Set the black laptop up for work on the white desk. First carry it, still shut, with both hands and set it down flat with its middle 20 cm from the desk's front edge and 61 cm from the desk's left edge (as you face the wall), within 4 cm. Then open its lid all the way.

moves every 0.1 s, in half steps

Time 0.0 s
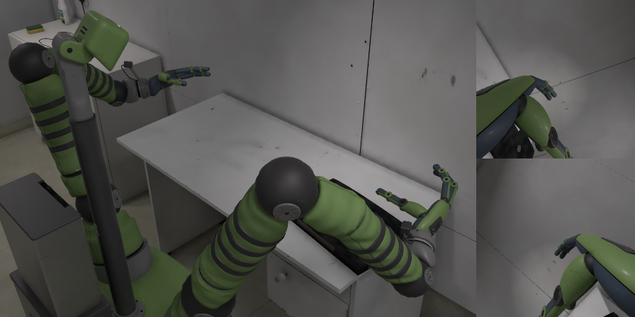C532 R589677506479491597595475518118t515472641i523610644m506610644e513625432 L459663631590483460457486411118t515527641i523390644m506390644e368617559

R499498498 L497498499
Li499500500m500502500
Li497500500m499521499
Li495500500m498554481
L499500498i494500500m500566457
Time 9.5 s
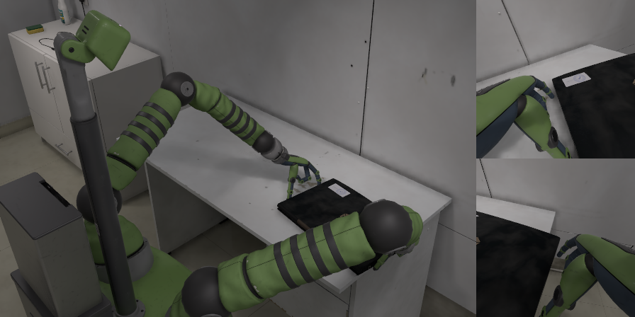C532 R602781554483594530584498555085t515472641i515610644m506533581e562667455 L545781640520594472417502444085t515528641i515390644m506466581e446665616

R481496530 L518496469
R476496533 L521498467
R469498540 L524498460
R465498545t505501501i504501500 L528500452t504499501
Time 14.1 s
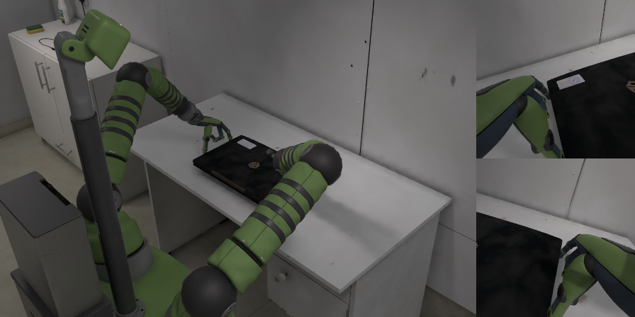C532 R533774636483595525577498563086t503470637i511608644m506533581e539674522 L467773705522595479429501430083t504526640i507389642m506466581e412661629

R419500559i521492502 L518512488494508492500i523516504
R427502549 L527516479i523517504
R436504541i521493502 L539518471
R443502534t523499501 L544516465
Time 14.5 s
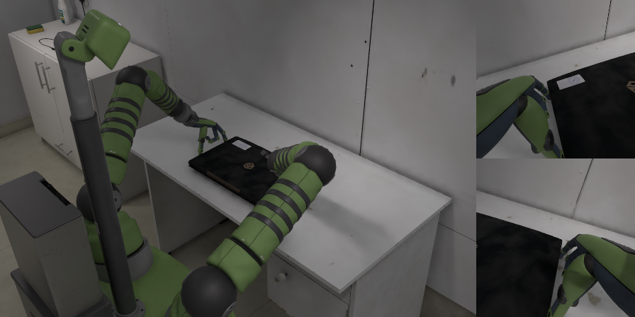C532 R529778640483595525577497564086t502469637i511608644m506533581e537678526 L462777708522595479429501429083t504526640i507389643m506466581e410665632

R445502530i522495502 L549514462
R449498528 L551512461i523517504
R450496526i522495502 L550508464
R454498521t523498501i522496502 L547506466i523518504
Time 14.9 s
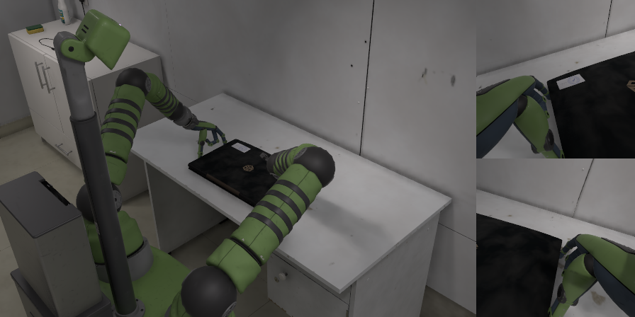C532 R529780641483595525577497564087t503469637i511608644m506533581e537680527 L462780709522595479429501429083t504527640i507389643m506466581e410667633

R467500508 L536504478
R480500492 L522504493i522518504
R494498477t523499501i522497502 L504502509t523494503
R506494469t522499499i518497501 L495498521t523494503i520517504
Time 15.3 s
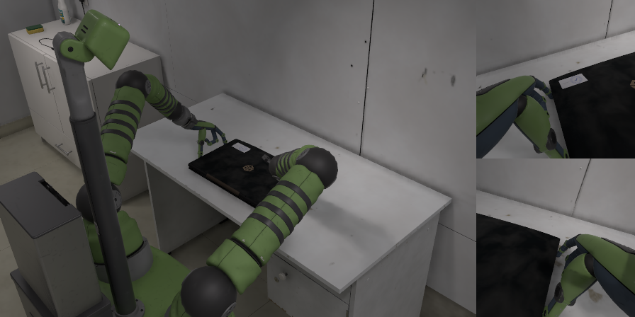C532 R530781638482595526577497564087t513469639i520609645m506533581e539679525 L461780711523595479429502430084t514528641i516391644m506466581e410670634

R518488476505492504500t517498499i515496501e526496470 L499492527496508493500t517494502
R527480489507492500500t511498499i511497500e524500474 L506486530500508493500i512513502
R533480506508492497500t507499499i505498500 L521484531502508492500t508495501i507506500
R535484520509494496500i501501499 L532484529503508491500i504499500
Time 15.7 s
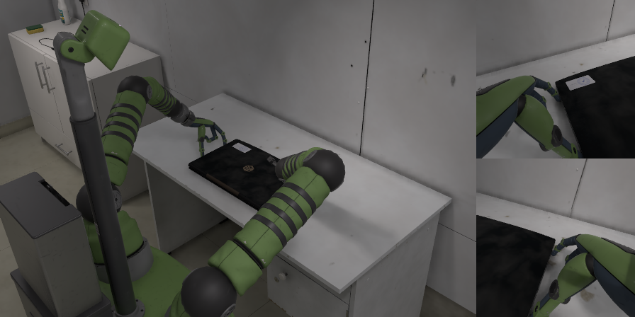C532 R534779636480594528575496566087t529467638i532605645m506533581e542678521 L461779717526594477427503432071t530523642i529408647m506466581e410676637

R531490528t491503502i498503499 L536488524503506491500t500499500i501492499
R522494526506496498500t488504503i496504499 L532492515t497500501i499488499
Rt488504503i495504500 L523494506t491502500i498487498
R506496508i493504500 Lt487504499i497488498
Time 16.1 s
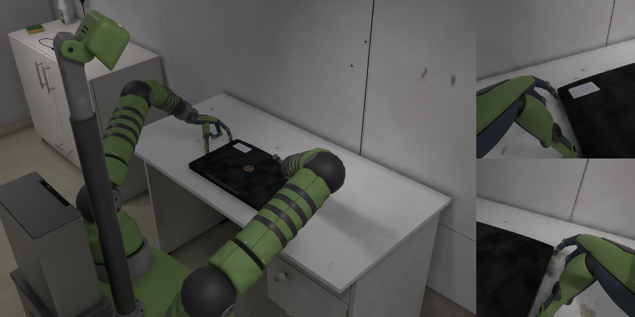C532 R538778640481593531573493568084t519472640i527609644m506533581e542680522 L466778720529593478426507433076t527523643i527397646m506466581e411680638

Ri493502499 Lt489504498i497490498
Rt499500500i492500499 L503496498t493504498i496493498
R501498497t499500500i493500500 Lt497502499i493498499
Li492501500
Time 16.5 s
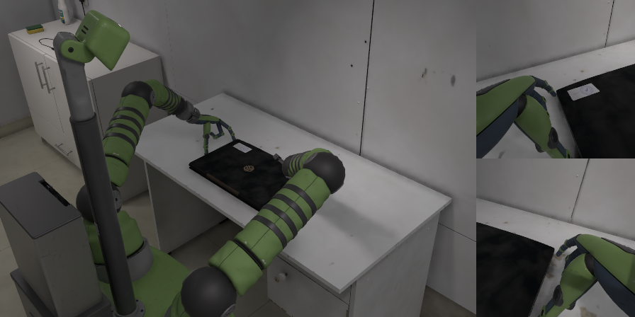C532 R539778641481593531573492568084t516473641i517611644m506533581e542680522 L467778720529593477425507434085t516528641i521387644m506466581e411681638

Li494502500
hold
R501496497
R501496494
hold
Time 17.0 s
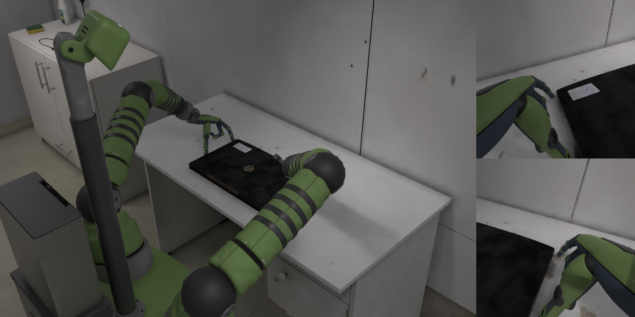C532 R539778641481593531573492568084t515473641i515611644m506533581e542680522 L467778720529593477425507434084t515528641i515389644m506466581e411681638

hold
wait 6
L499496496
hold
hold
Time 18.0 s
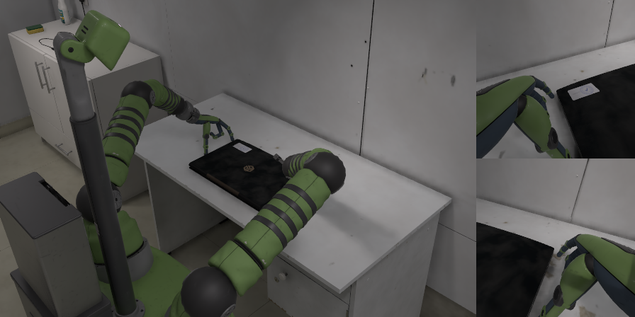C532 R539778640481593531573492568084t515473641i515611644m506533581e542680522 L467778720529593478425507434084t515528641i515389644m506466581e411681638

L501496497
R498498501 L501496494
R490498510 L504496488
R481498518 L508496480
R477498523 L515496475
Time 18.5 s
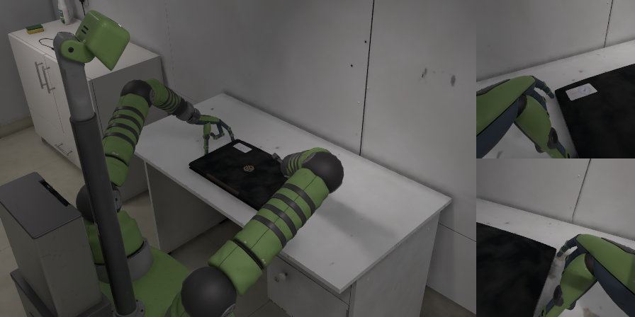C532 R537778642481593531573493568084t515473641i515611644m506533581e541681523 L467778718529593477425507434084t515528641i515389644m506466581e411679638

R477498523 L518496473
R475496527 L525498469
R465496534502498499500i502500499 L532498461
R458498538 L539498457
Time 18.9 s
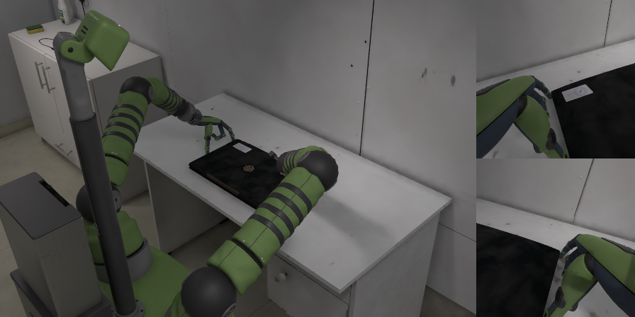C532 R536778645483594531574492567086t508470639i508609643m506533581e539681526 L469778716528594479426507433085t509527640i508388642m506466581e411676637

R454498539t507503502 L543500454t506501500i505502501e517482489
R455496533506494498500t511504503i508502501 L541500458500504493500e509486492
R453494527511494495500t513505503i510503501 L540496459504506488500i510503503
R452490523518492490500t515506504i511503501 L540492459508510480500t512501501i511504503
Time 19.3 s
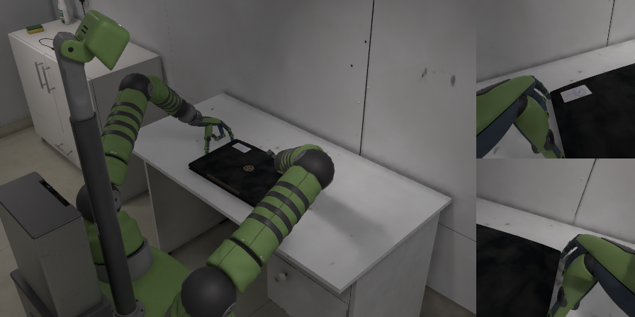C532 R536778647485594530575490566087t503469638i507609643m506533581e537682528 L469777715529594482429509430085t504527640i506388642m506466581e411673635

R450486519523492487500t517507504i513502501 L537488458513512477500t514501501i512504503
R449482518525492483500t519507505i514502501 L537486458515512473500t515500501i513504502
R448482516528492481500t521508505i515501502 L537484458519512470500t517499501i515504502
R448482516528492481500t523508505i516500502 L536484456518514469500t518499501i516505502
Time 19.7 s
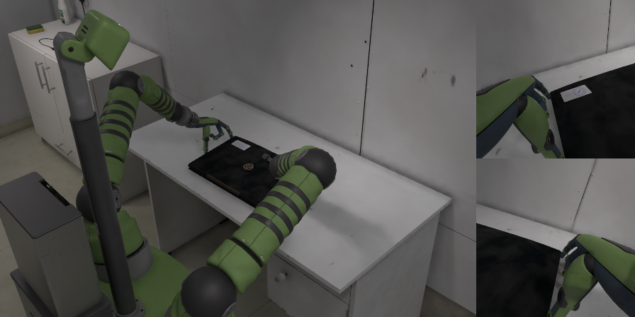C532 R535776646493592538572478565087t503471639i507612642m506533581e538681527 L468775714537592490430520431085t505528639i507387642m506466581e404670635

R448482516528494481500t524509505i517499502e506528506 L536484456519514468500t520499502i517506503
R448482516529494478500t524508504i518497502e506532508 L536484456519514468500t521498502i518507503
R448484516527494479500t524508504i519496503e500532514 L537486455519514470500t522496503i519508504
Rt524508504i519494503 Lt523495503i520509504
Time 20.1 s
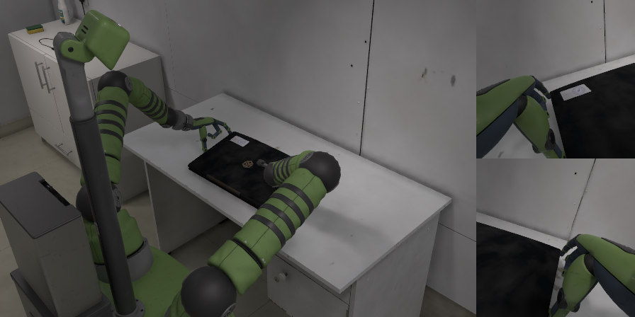C532 R535773646502589546569465563087t504473640i510616642m506533581e540682525 L467773714546589499433534435087t507529640i507387642m506466581e395670635

Ri520491504 L544494461508512483500t523494503i522510504
R452492523514494495500t524507504i521490504 L546496461t523493503i523511504
Ri521488504 Lt523492503i524512504
R451494524i521487503
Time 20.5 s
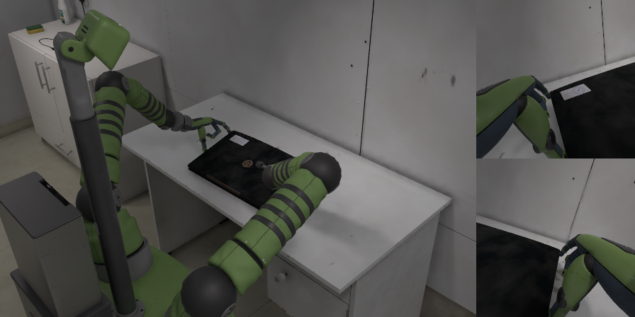C532 R535773646505587548569462562088t505471639i511614643m506533581e540682525 L467773714548588500433537436086t509528640i507387642m506466581e393670636

Rt524510504i522487503 Li524513504
R455494519t524511505i522487503 L545498467t522492503i523514505
R468494502i522487503 L532498483i523515505
R487494487508492502500t524511505i521485504 L516498502499510491500t522492503i523516505
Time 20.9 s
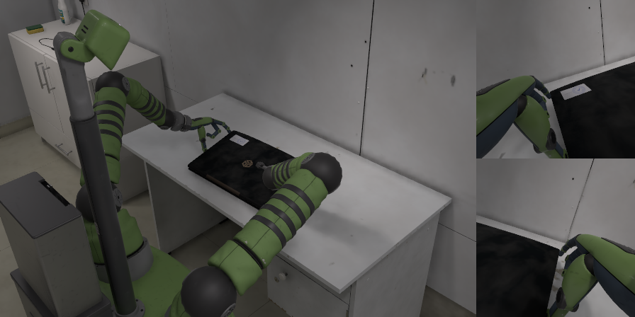C532 R535773644504587549569462562087t509472640i514614642m506533581e541682525 L466773715548588500432537436086t512528641i509387642m506466581e393670636

R504496473505492504500t524511505i520484504 L501500519496510493500t521491503i522517505
R514496467501492509500t520512504 L495490528496508501500i520517504
R516496470501486519500i513486503 L507466524498506508500i514515503
R514498474499482530500t508508502i507491501 L528440513502502518500t508496501i511510501
